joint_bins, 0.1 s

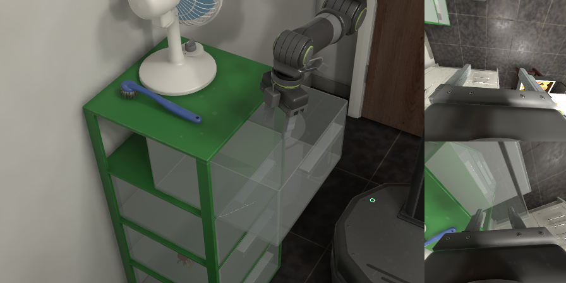R joints 2 8 106 2 -103 24, 415 -297 939, 8 -11 -99, 40 91 -7, 56. L joints 45 10 62 11 -106 7, 641 235 1049, 0 0 -100, 0 100 0, 110. Torso joints 924. Camera 1346 203 1884, -59 -43 -68, -55 83 -5

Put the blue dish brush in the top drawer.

128 134 128 130 130 142 131 128 128 128 128 128 128 255 128
